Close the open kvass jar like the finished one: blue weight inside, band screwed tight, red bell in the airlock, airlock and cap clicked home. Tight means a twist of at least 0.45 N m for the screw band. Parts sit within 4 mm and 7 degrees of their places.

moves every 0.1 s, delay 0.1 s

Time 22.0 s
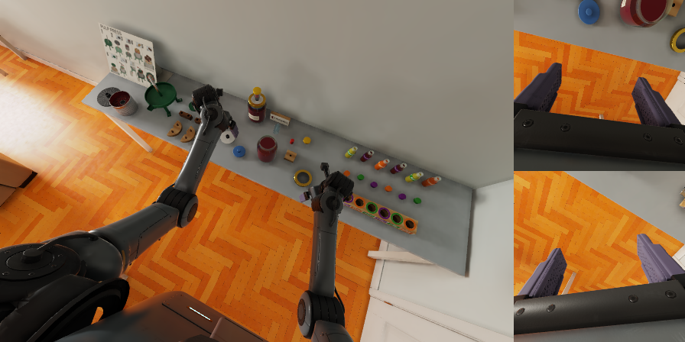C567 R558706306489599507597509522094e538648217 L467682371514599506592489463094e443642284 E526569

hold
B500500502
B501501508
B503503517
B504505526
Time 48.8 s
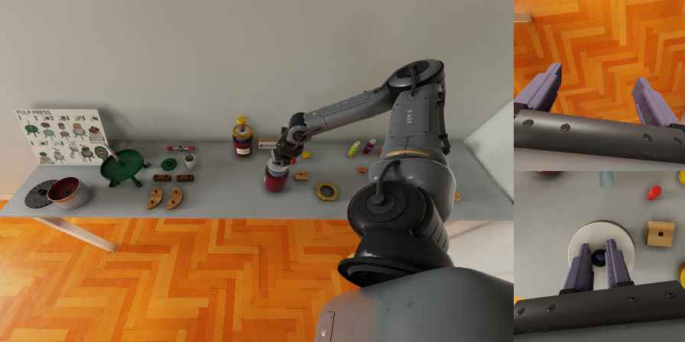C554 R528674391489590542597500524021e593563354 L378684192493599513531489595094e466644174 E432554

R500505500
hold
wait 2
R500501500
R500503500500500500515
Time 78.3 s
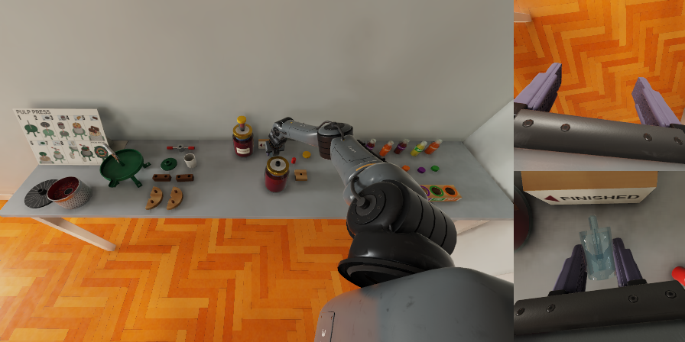C554 R521704433494593537599500516037e564598355 L375682189493599513530489595094e464642172 E432554

R499470492493510510500
R499477491492512512500
R500481492493513512500
R499484492493513512500
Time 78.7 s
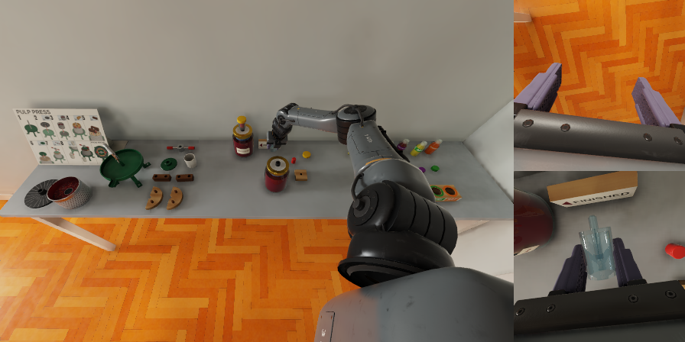C554 R521692430487594532599512503037e570591357 L375682189493599513530489595094e464642171 E432554

R499485492493513512500
R499485492493512512500
R499486492493512512500
R498487492493513512500
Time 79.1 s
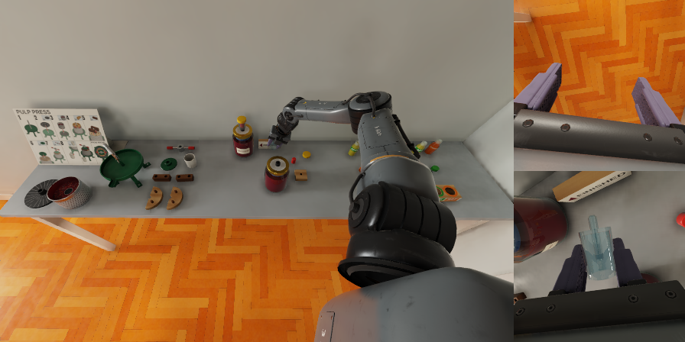C554 R520684426474593525593531479037e577578357 L375682189493599513530489595094e464642172 E432554

R499487492492513512500
R499487491492512512500
R499487491493512512500
R499488491493513512500
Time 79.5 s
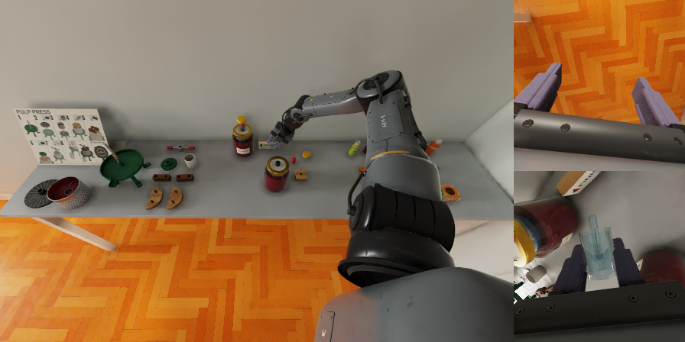C554 R520679423464591521582542460037e577568358 L375682189493599513530489595094e464642171 E432554

R499489492493513512500
R499489492493513512500
R499489492493513512500
R499489492493512512500
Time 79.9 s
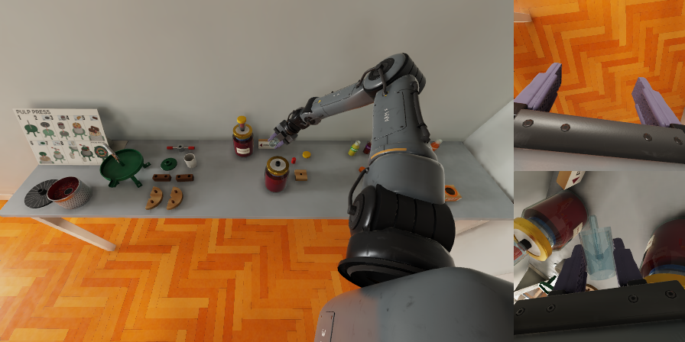C554 R519673418450584520561550439037e579558356 L375682189493599513530489595094e464642171 E432554

R499489491493512512500
R500489491493513512500
R500490491493513512500
R499490491493512512500
